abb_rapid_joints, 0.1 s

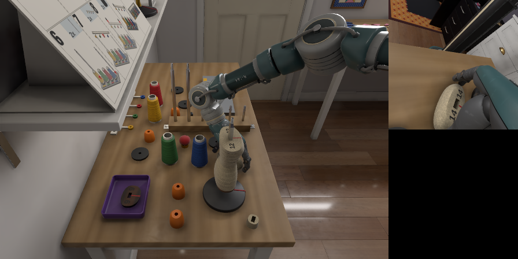R joints 78 49 -122 47 -50 89 17, 457 -422 21, 2 4 -100, -86 51 1, 96, tips 15 -12 123, 24 106 124, 6 106 125, -10 40 66, -22 39 60. Torso joints 735. Base. Camera 475 139 591, 13 -76 -63, -99 -16 -1
MoveAbsJ [77.7,49.4,-122.0,47.1,-49.8,89.2,17.3], vmax, fine, tool0;
g_MoveTo 96.0;
Set_thumb [15.0,-12.0,123.1];
Set_index [23.9,105.8,124.3];
Set_middle [6.1,106.3,125.5];
Set_ring [-10.0,40.1,65.9];
Set_little [-21.8,38.8,59.7];
Set_torso [735.3];
Set_base [0.0,0.0,0.0];

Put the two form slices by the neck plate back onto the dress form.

g_MoveTo 91.5;
Set_thumb [15.0,-3.9,124.1];
Set_index [23.9,97.8,125.3];
Set_middle [6.1,98.3,125.5];
Set_ring [-10.1,40.1,65.4];
Set_little [-21.5,38.8,59.7];
Set_base [-0.2,-0.1,0.0];
